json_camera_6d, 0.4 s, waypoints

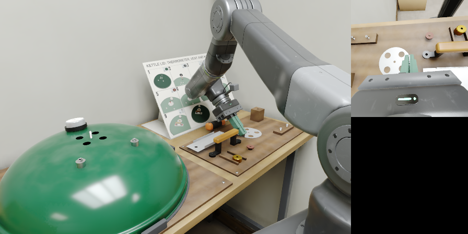R 243 54 929, 51 84 -21, -71 27 -65, 2. Camera 410, -2 -93 -36
{"arm": {"position": [0.243, 0.054, 0.929], "rotation": [0.483, -0.478, -0.733, -0.714, 0.270, -0.646], "gripper": 0.002}}

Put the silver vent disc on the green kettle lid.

{"arm": {"position": [0.227, -0.023, 0.904], "rotation": [0.589, -0.531, -0.609, -0.377, 0.486, -0.788], "gripper": 0.000}}
